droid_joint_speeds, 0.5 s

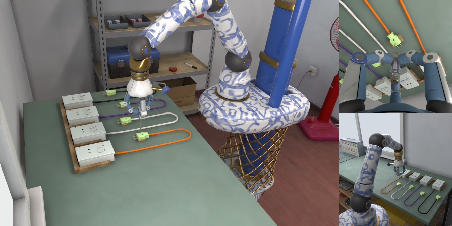R joints -12 31 4 88 -2 62 -8, 549 124 106, 0 0 -100, 91 41 0, 8, tips 0 -13 132, 10 6 132, -10 6 131. Torso joints 430. Base. Camera 831 964 686, -36 -76 -54, -92 40 5

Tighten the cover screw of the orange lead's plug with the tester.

[0.30, 0.02, 0.43, 0.01, -0.27, 0.01, -1.83, 1.00, 0.000, 0.000, 0.000, 0.000, 0.000, 0.000, 0.000, 0.000, 0.000, 0.000, 0.000, 0.000, 0.000]
